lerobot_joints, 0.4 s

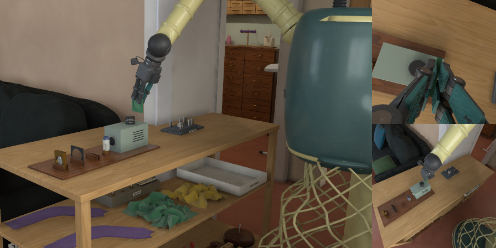R joints 139 13 30 113 96 44 108, 756 -105 944, 40 -19 -89, -44 -90 0, 6. Torso joints 577. Base. Camera 283 1477 1230, 17 -96 -23, -98 -18 3
{"j1.pos": 138.6, "j2.pos": 12.6, "j3.pos": 30.1, "j4.pos": 112.8, "j5.pos": 96.5, "j6.pos": 43.9, "j7.pos": 107.6, "grip.pos": 6, "t1.pos": 576.5, "forward.pos": 0.0, "left.pos": 0.0, "turn_left.pos": 0.0}

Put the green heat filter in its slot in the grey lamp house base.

{"j1.pos": 142.2, "j2.pos": 19.6, "j3.pos": 23.1, "j4.pos": 120.5, "j5.pos": 88.5, "j6.pos": 40.8, "j7.pos": 109.3, "grip.pos": 0, "t1.pos": 576.5, "forward.pos": 0.0, "left.pos": 0.0, "turn_left.pos": 0.0}
